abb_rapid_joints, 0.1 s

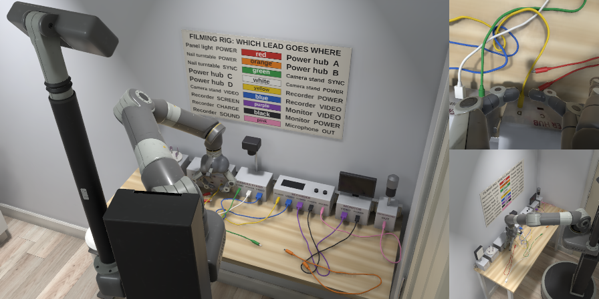R joints -37 74 -49 93 -96 -60 74, 618 22 46, -5 -1 -100, 13 99 -2, 16, tips 0 -21 158, 30 123 158, 0 18 160, -30 119 162. Torso joints 856. Base. Camera -810 -318 1312, 79 17 -59, 16 -98 -6
MoveAbsJ [-37.3,73.5,-48.8,93.0,-96.1,-60.3,73.6], vmax, fine, tool0;
g_MoveTo 16.0;
Set_thumb [0.0,-20.9,157.8];
Set_index [30.3,123.4,158.0];
Set_middle [0.0,18.3,160.0];
Set_ring [-30.3,119.2,161.8];
Set_torso [856.0];
Set_base [0.0,0.0,0.0];

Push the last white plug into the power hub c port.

MoveAbsJ [-39.4,71.4,-49.4,95.8,-96.7,-60.2,71.5], vmax, fine, tool0;
g_MoveTo 16.2;
Set_thumb [0.0,-21.2,158.2];
Set_index [30.3,124.2,157.1];
Set_middle [0.0,19.1,160.1];
Set_ring [-30.3,125.4,156.1];
Set_base [0.1,0.0,0.0];
